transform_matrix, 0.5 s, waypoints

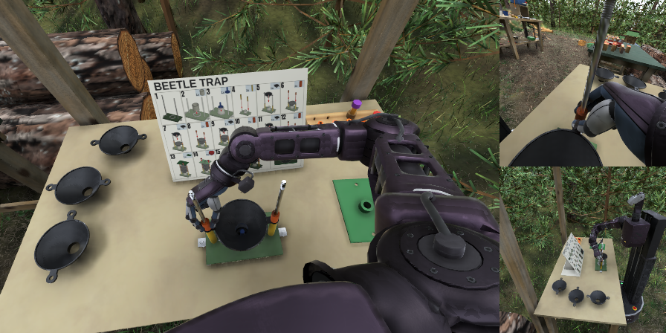R 309 -1 139, -49 16 -86, 26 96 3, 10, tips 12 27 104, 20 48 105, 6 50 105, -8 36 47, -18 35 43. Base. Camera 116 -28 634, 51 -20 -84, -37 -93 0
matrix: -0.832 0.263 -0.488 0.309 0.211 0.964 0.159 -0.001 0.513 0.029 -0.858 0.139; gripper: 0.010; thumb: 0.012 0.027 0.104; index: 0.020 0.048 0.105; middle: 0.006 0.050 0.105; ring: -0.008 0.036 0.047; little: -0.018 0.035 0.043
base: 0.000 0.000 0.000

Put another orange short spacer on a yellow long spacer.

matrix: -0.833 0.263 -0.488 0.309 0.213 0.965 0.156 -0.001 0.511 0.026 -0.859 0.136; gripper: 0.000; thumb: 0.014 0.034 0.102; index: 0.020 0.045 0.104; middle: 0.005 0.045 0.103; ring: -0.008 0.035 0.047; little: -0.018 0.036 0.043
